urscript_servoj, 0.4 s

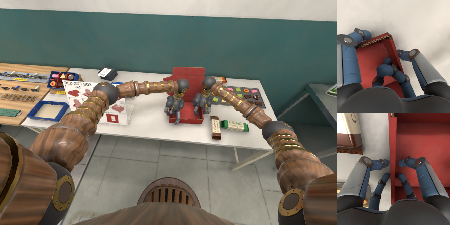R joints 40 55 -86 85 55 -90 -5, 712 -190 871, 1 0 -100, 66 75 0, 44, tips 0 -31 179, 32 1 179, 0 32 179, -31 0 179. L joints 18 67 -99 83 65 -93 8, 656 39 883, -4 23 -97, -50 84 22, 20, tips 0 19 181, 90 1 179, 4 -21 183, 28 0 110. Torso joints 449. Base. Head 5 55. Camera 101 6 1683, 57 5 -82, 9 -100 0
servoj([0.7047, 0.9664, -1.5061, 1.4859, 0.9573, -1.5741, -0.0854]) # right
rq_move(197) # right
set_thumb([0.000, -0.031, 0.179]) # right
set_index([0.032, 0.001, 0.179]) # right
set_middle([0.000, 0.032, 0.179]) # right
set_ring([-0.031, 0.000, 0.179]) # right
servoj([0.3225, 1.1750, -1.7200, 1.4442, 1.1420, -1.6197, 0.1456]) # left
rq_move(229) # left
set_thumb([0.000, 0.019, 0.181]) # left
set_index([0.090, 0.001, 0.179]) # left
set_middle([0.004, -0.021, 0.183]) # left
set_ring([0.028, 0.000, 0.110]) # left
set_torso([0.449])
set_base([0.000, 0.000, 0.0000])
set_head([0.0861, 0.9606])

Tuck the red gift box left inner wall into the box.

servoj([0.6996, 0.9611, -1.5287, 1.4769, 0.9339, -1.5709, -0.0820]) # right
rq_move(186) # right
set_index([0.046, -0.010, 0.184]) # right
set_middle([0.002, 0.041, 0.182]) # right
servoj([0.3393, 1.1775, -1.7183, 1.4483, 1.1742, -1.6028, 0.1470]) # left
rq_move(248) # left
set_thumb([0.000, -0.007, 0.166]) # left
set_index([0.090, 0.000, 0.179]) # left
set_middle([0.002, -0.007, 0.176]) # left
set_ring([0.023, 0.003, 0.119]) # left
set_torso([0.447])
set_base([0.000, 0.000, 0.0007])
set_head([0.0848, 0.9608])
